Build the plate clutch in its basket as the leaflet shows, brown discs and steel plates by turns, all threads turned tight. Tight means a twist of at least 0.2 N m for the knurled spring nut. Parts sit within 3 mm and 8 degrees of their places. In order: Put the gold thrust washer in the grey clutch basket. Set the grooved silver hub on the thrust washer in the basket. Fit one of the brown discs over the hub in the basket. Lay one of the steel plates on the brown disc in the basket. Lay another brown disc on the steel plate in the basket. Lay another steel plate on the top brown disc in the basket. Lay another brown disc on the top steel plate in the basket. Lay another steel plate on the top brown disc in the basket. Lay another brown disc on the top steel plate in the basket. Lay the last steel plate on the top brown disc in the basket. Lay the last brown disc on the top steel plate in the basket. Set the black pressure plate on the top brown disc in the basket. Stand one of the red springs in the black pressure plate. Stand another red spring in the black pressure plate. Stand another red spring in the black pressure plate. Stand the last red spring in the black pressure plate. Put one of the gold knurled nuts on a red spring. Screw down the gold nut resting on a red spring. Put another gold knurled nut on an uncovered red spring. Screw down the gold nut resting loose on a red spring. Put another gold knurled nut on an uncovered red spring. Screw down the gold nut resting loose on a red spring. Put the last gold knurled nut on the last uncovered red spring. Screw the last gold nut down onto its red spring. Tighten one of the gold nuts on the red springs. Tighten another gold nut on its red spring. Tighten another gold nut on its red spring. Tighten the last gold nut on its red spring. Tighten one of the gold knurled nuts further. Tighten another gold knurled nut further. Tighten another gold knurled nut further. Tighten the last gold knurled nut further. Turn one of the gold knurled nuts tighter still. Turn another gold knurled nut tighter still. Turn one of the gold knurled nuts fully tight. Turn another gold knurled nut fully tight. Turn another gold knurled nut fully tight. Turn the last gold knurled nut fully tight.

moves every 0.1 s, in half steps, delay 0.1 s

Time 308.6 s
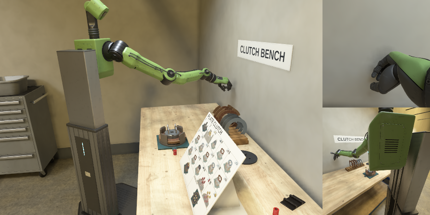C519 R613610664537587534592472472013t515533625i524561625m506560626r490540566e507574618

R500426500536550530500
R502420474532552526500
R506428438518546522500
R508448418506536518500
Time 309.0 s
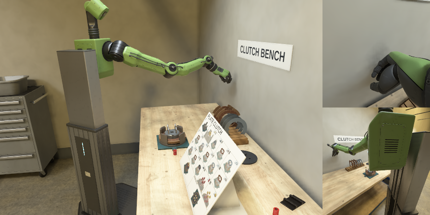C519 R613594663534584542577500437013t515533625i524561625m506560626r490540566e511565624

R506472438500522510500
hold
hold
hold
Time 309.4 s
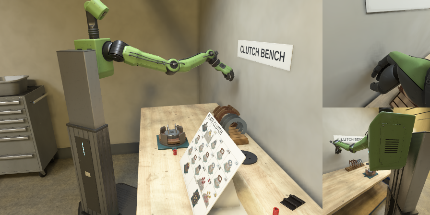C519 R614589652534586539568506427013t515533625i524561625m506560626r490540566e513559622

R498500500
R498498492498502502500
R500490454496510506500
R502480416492518510500
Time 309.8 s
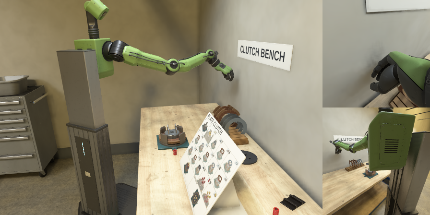C519 R614589651533587537567506426013t515533625i524561625m506560626r490540566e513559622

R500474392490524512500
R494474388488524514500
R488472390488524514500
R484470394488524514500
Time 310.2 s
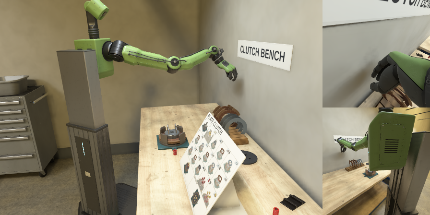C519 R613584629531592525554505416013t515533625i524561625m506560626r490540566e516555615

R480470396488524514500
R476470396488524514500
R472468398490524514500
R472468408490522512500
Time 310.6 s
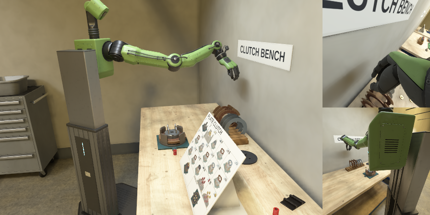C519 R609578607525596513538503408013t515533625i524561625m506560626r490540566e517550606

R474474428492516510500
R480480452494512508500
R488490476
R496496492
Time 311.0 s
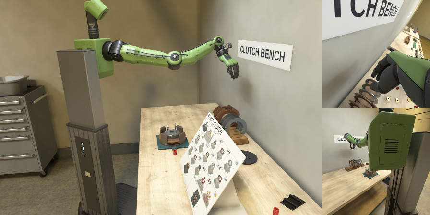C519 R604573593520598507527501404013t515533625i524561625m506560626r490540566e517547599

hold
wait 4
R498500502
hold
R500500502
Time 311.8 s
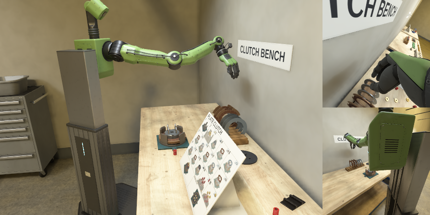C519 R604573592520598506527500404013t515533625i524561625m506560626r490540566e517546599

hold
hold
B500500495
B500500481
R498500498 B500500463
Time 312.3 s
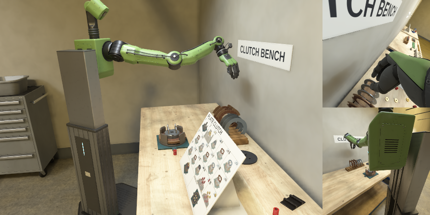C519 R604573591520598506527500404013t515533625i524561625m506560626r490540566e517546599

R500500492 B500500452
R499500490500500500500 B500500454
B500500467
R499498506
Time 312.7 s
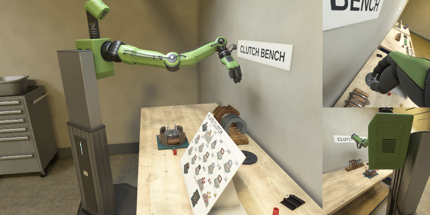C519 R599573562520598503514500401013t515533625i524561625m506560626r490540566e514546583

R500498512
hold
hold
hold
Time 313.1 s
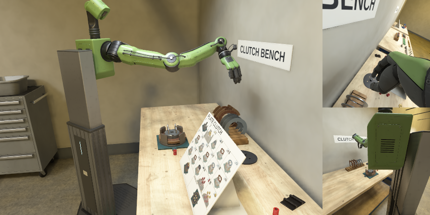C519 R599573562520598503513500401013t515533625i524561625m506560626r490540566e513546580

hold
hold
hold
hold
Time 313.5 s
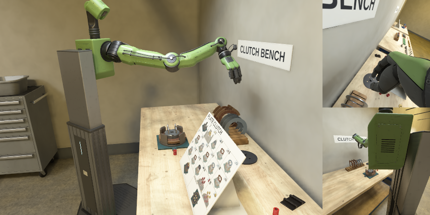C519 R599573561520598503513500401013t515533625i524561625m506560626r490540566e514546580

hold
hold
R500504500
R500512500e500514500
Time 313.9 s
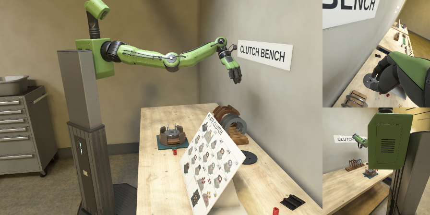C519 R599573561520598503513500401013t515533625i524561625m506560626r490540566e514546580

R498526502e500528500
R498538500e500540500
R500546500e500544500
R500556500e500548502
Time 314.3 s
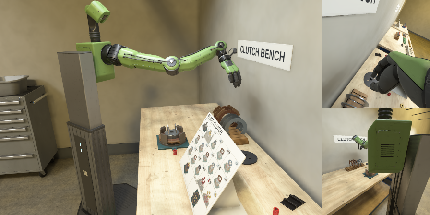C519 R598579561520598503513500401013t515533625i524561625m506560626r490540566e514551580

R500554500e500548502
R498550500e500548500
R498544500e500546500
R498546500e500546500
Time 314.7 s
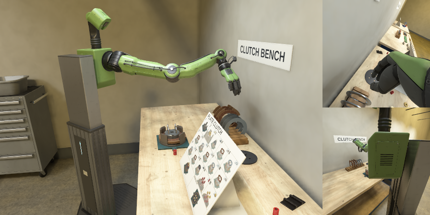C519 R599590561520598503513500401013t515533625i524561625m506560626r490540566e514562581

R498546500e500546500
R498544500e500546500
R498546500e500546500
R498546500e500546500
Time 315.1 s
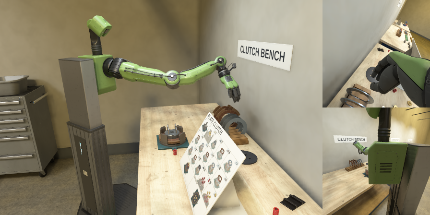C519 R599600561520598503513500401013t515533625i524561625m506560626r490540566e514572581

R500548500e500546500
R500546500e500546500
R498546500e500546500
R498540500e500544500
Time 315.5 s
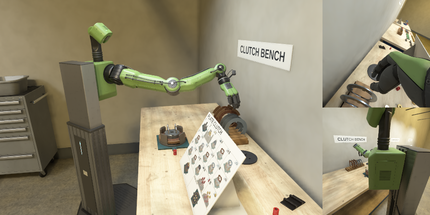C519 R599610561520598503513500401013t515533625i524561625m506560626r490540566e514582581

R498532500e500542498
R498520500e500528498
hold
hold
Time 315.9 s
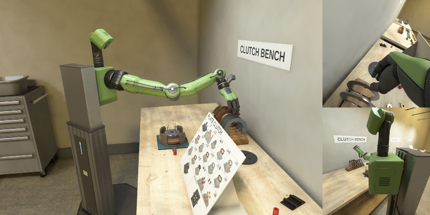C519 R598616561520598503513500401013t515533625i524561625m506560626r490540566e514590580

hold
hold
R502504502
R506518499
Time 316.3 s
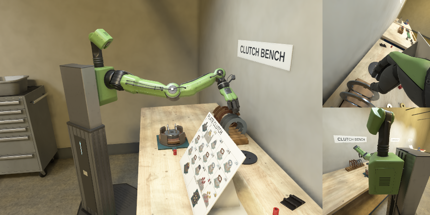C519 R598616561520598503513500401013t515533625i524561625m506560626r490540566e514590580

R508532497500502498500
R508538497
R506534499500500500500
R502520500
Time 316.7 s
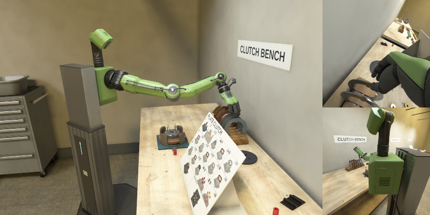C519 R600622561521598503512500401013t515533625i524561625m506560626r490540566e514591581

hold
hold
R498510502
R501520504
R501524504500500502500
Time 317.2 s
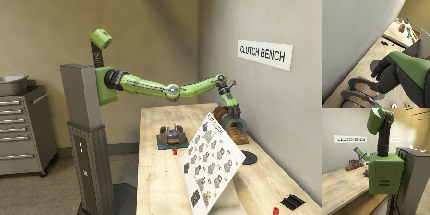C519 R600625561521598503512500401013t515533625i524561625m506560626r490540566e513592582

R500520502
R500512502
hold
R498500500
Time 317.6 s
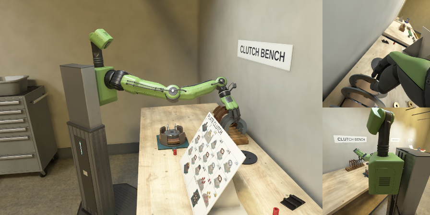C519 R600629561520598503513500401013t515533625i524561625m506560626r490540566e513593583

Rt500505500i500497500m500495500
Rt500506500i500496500
Rt500506500i500496501m500494500
Rt500506499i500495500m500494499
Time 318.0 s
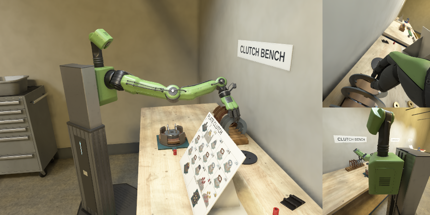C519 R600629561520598503512500401005t515537625i524558625m506556626r490540566e513593583

Rt500505500i500494500m500495500
Rt500507498i499497499m500497498
Rt502518492i498493496m500492495r500501498
Rt503529486i497488494m499487492r500500497
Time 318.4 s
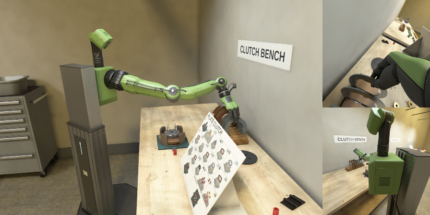C519 R600629561520598503512500401000t515540625i524554626m506554626r490540566e513593583

Rt504530484i497486493m498485491r500500497
R498496500t503529486i497486494r500500497
R498482500500500498500r500500497
R498466500r500500497
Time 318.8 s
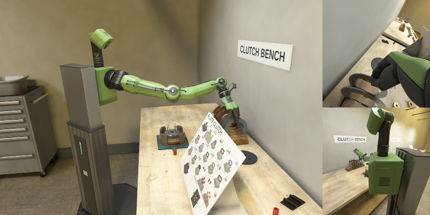C519 R600629561520598503512500401000t516541624i524553625m509553625r490540562e513593583

R498454500499500496500t503529485i496487494r500501497
R496444501501500496500
R496432501501500494500r500501498
R494420499501500492500
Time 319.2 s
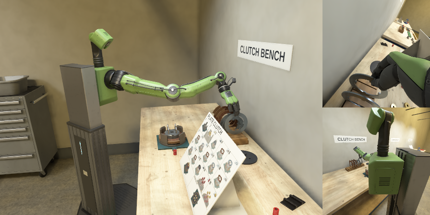C519 R600619561522597503512500401000t516541624i523554625m509553625r490541558e514591581

R492410499501498490500r500501498
R490400498501496490500
R488392498496490486500
R488386498494486485500
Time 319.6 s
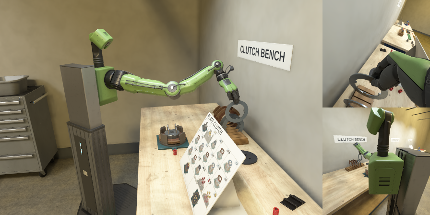C519 R599600561529596504515499401000t516541624i523554625m509553625r490542556e513587578

R490386498489480483500
R492386499485474482500
R494386503479470481500
R495384507474468478500
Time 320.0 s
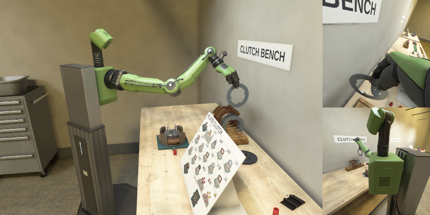C519 R597576561541591501530488405000t516541624i523554625m509553625r490542556e513582573

R496386511468466476500
R496386515464464475500i497487494m496485491r500501500
R497388521460464476500
R498390525456466474500
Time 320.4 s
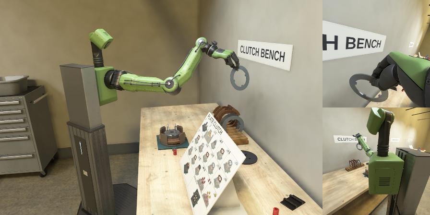C519 R597552563556583492548461421000t516542624i523554625m507553625r490543556e511578570

R496392531451468471500
R495392537449468469500t504527486i498485493m499486492
R492396544447470469500
R491400548445474468500
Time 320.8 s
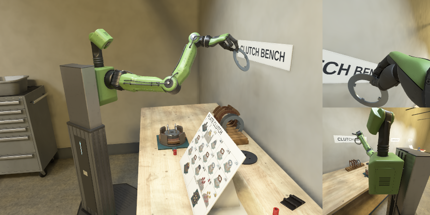C519 R597529569574565481552428454000t516542624i523555625m507553625r490543556e511577568

R488406554444478466500
R484410557444480464500m497484491
R479414562444482464500
R475420566444484462500
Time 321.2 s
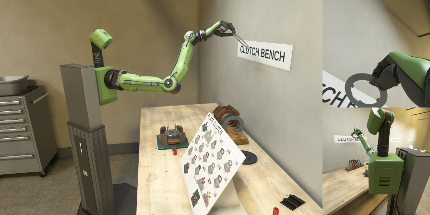C519 R595509579590536474536407496000t516543623i523555625m508554625r490543556e511576567

R472426571445486460500
R470436573447488457500
R467444576447490457500
R461452579447492455500t502526487m497483489
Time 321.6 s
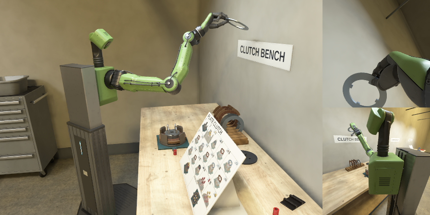C519 R590493594597498475507407535000t517543623i523556625m508554626r490543556e511577569

R458462583449494453500
R456474583450494451500
R456486583452494449500m499484490
R456502583454496448500
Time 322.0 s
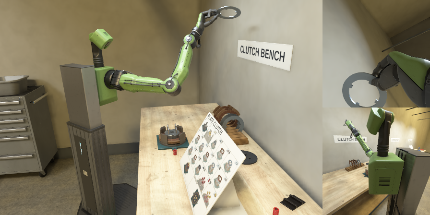C519 R580485612590458487477429566000t516543623i523556625m505554625r490543556e512580570

R456520583454498448500
R455536581456498448500
R459554575456498448500
R460572569458498448500t501525488m498483490
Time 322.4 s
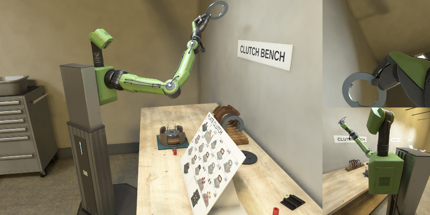C519 R570489630568427507455466583000t517543623i523556625m507554626r490543556e511583570

R467584562460498451500
R471594553461498455500
R476598544464500459500
R477602536464500463500
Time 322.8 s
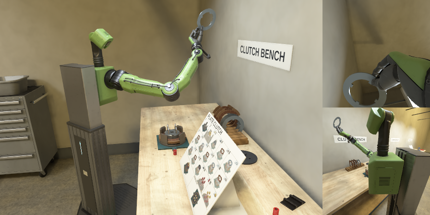C519 R563506644540414531450508586000t516543623i523556625m506554625r490543556e510585567

R480604529465500467500
R483606525465500469500
R485606520465500469500
R485606518463500471500i497486494m499485491
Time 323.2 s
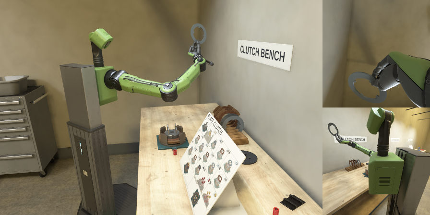C519 R558529651519417552456540580000t516542624i523555625m506553625r490543556e507584562

R486604514462500473500
R484604513462498473500
R484604513462496473500
R484596513464496475500t501528486
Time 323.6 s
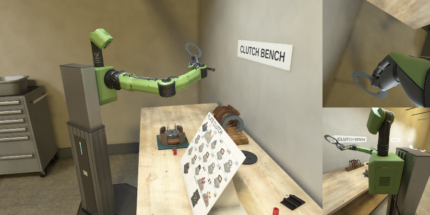C519 R555552654503432573466568565000t516541624i522554625m507552625r490543556e504577556

R489560508477498483500
R495520505491498493500
hold
hold
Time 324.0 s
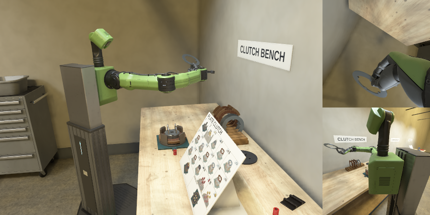C519 R553563656495443582473579554000t516541624i522554625m507552625r490543556e504571555

R490542503484496490500
R483584509469492480500
R475604512462488477500
R473600512462486477500
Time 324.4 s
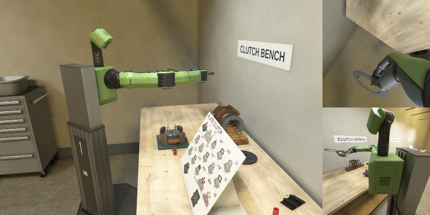C519 R550575657488455589479588541000t516541624i522554625m507552625r490543556e504566556

R469600511464482477500
R467600509465480479500
R465600507467478481500
R464598505467476483500
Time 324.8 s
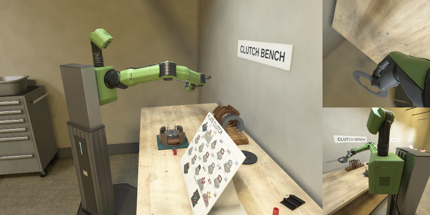C519 R543598659470483594490598515000t516541624i522554625m507552625r490543556e507556563

R462592504470474486500
R460586502474476488500
R467568499480480491500t500528486i499487495
R475544498487486494500
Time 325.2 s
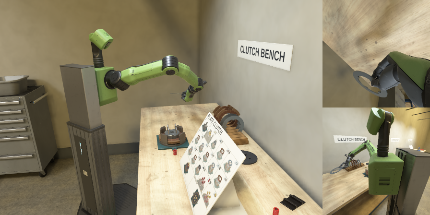C519 R535618660453505588499600494000t516541624i522554625m507552625r490543556e510550575

R488524498493492497500i498489495
Rt500529486i498492497
hold
Ri498491496
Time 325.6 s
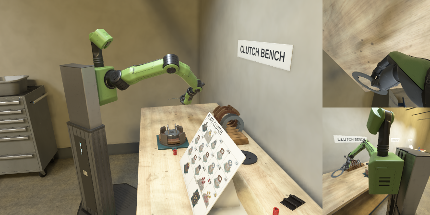C519 R532622659449510585502599490000t516540624i524553625m507553625r490543556e511549580

R498498500500500502500
hold
B500500497
B500500489
